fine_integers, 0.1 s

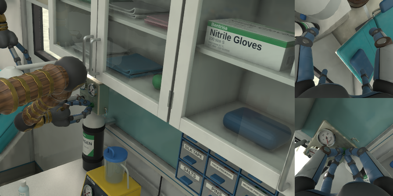R 752 187 385, 100 0 0, 0 7 -100, 11, tips 0 -16 178, 15 4 177, 0 15 178, -15 -5 178. L 525 504 499, 8 -6 -100, -98 -19 -7, 195, tips 0 110 179, 110 0 179, 0 -110 179, -110 0 179. Camera 50 -982 1055, 61 68 -41, 76 -64 9
75172,18701,38463,-11587,12413,-11577,1092,0,-1553,17768,1506,442,17747,14,1498,17776,-1520,-506,17820,52456,50392,49931,-24132,19984,-1552,19540,0,10978,17881,10986,0,17877,4,-10985,17877,-10986,-1,17877

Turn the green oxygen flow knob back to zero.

72754,18989,38250,-11869,12504,-11318,1484,0,-1913,17690,1909,352,17694,15,1910,17729,-1884,-349,17751,52431,50428,50155,-24114,19964,-1557,19540,0,10979,17881,10987,0,17877,4,-10987,17877,-10987,-1,17877
